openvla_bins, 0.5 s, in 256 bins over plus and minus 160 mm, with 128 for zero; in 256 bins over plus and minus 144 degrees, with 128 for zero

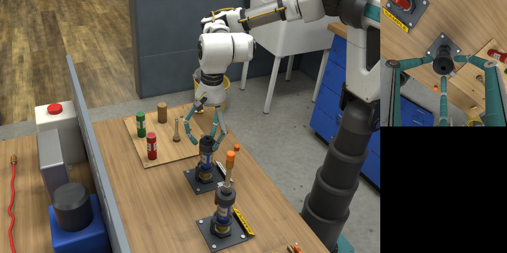R 51 43 1040, -3 80 59, -56 -50 66, 55, tips 0 -34 200, 29 17 200, -30 17 199. Base. Camera 804, 2 -80 -60

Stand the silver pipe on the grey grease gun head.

103 69 147 129 101 108 42 128 136 127 120 123 127 136 123 127 128 128 128
